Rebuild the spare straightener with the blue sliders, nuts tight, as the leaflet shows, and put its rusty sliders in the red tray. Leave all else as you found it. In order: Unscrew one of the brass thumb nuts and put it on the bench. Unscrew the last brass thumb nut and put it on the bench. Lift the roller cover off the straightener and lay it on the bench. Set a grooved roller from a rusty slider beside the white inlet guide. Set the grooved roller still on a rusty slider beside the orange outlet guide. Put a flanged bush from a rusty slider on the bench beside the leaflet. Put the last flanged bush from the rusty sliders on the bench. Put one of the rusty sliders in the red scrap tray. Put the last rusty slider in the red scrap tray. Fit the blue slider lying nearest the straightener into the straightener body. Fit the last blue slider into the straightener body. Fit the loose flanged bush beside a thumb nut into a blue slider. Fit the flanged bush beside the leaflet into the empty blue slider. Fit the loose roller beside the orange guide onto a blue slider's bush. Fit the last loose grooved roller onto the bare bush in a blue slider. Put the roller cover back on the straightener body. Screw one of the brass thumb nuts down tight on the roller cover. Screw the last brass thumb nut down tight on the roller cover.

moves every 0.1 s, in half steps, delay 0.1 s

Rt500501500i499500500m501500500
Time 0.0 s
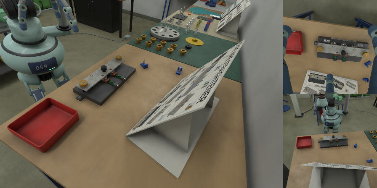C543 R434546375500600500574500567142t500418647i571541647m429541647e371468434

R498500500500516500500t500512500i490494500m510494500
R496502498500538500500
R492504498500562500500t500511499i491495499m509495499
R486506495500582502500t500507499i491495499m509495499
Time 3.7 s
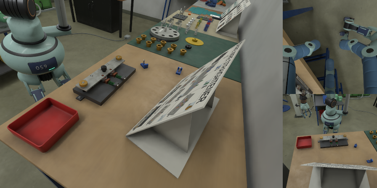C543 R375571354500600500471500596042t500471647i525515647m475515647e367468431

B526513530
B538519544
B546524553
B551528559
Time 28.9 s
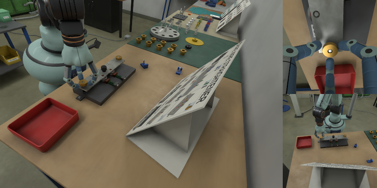C543 R456589354500600500539500408037t500474647i523514646m477514646e426471415

R500500500500610502500
R500500500500610502500
R500500500498610500500
R500500500498610500500
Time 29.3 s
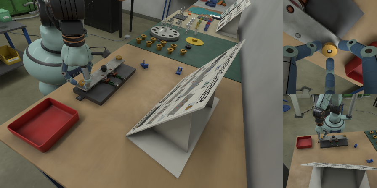C543 R456589354499600500457500410037t500474647i523514646m477514646e426471415

R500500500500610500500
R500500500500610500500
R500500500500608500500
R500500500498610500500
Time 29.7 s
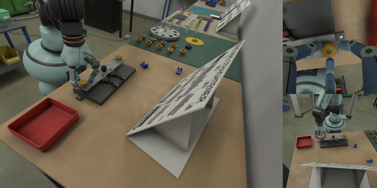C543 R456589354500600500404500471037t500474647i523514646m477514646e426471415

R500500500498610502500
R500500500500610502500
R500500500500610500500
R500500500500602500500
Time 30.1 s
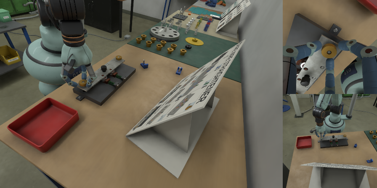C543 R456589354500600500414500551037t500474647i523514646m477514646e426471415

R500500500500564500500
R500500500500522500500
hold
hold
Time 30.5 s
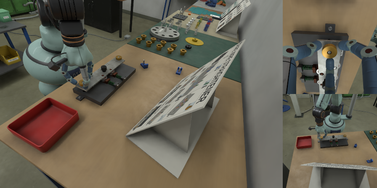C543 R456589354500600500440500580037t500474647i523514646m477514646e426471415

Rt500505500i496497500m504497500
hold
Rt500505500m504497500
Rt500505500i496498500m504497500
Rt500501500i496498500m500500499
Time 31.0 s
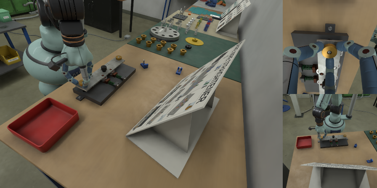C543 R456589354500600500440500580029t500478647i519511646m480512647e426471415

Ri496498500m500500499
Rt500503499i499499500m503498499
Rt500509497i493496497m510494497
Rt500513495i488493494m515491494
Ri488493493
R500500500500476500500
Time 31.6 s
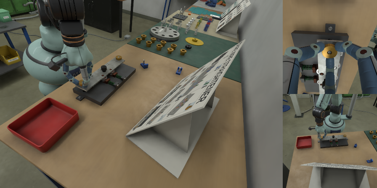C543 R456589354500600500440500580024t500480647i517509646m481511647e426471415

R500500500500430500500m514491493
R500500502500400500500t500512495
R500500502500392500500t500513494i488492493m516491492
R498500502500390500500t500514493i486491492m517491491
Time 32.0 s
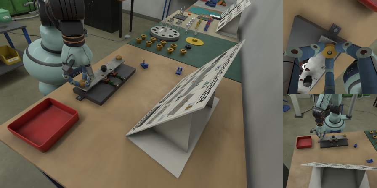C543 R456589354500600500407500537024t500480647i516510646m481510647e426471415

R498498502500388500500t500516492i485490491m519491490
R498498500500390500500
R498500500502392500500t500516493m518491491
R498500500502390500500
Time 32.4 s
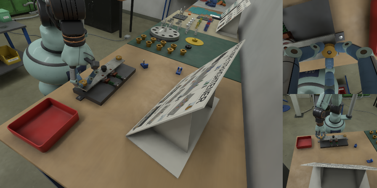C543 R456589354500600500410500456024t500480647i516509646m481510646e426471415

R496498500500390500500
R496498500500390500500
R496500500500390500500
R496500500502388500500
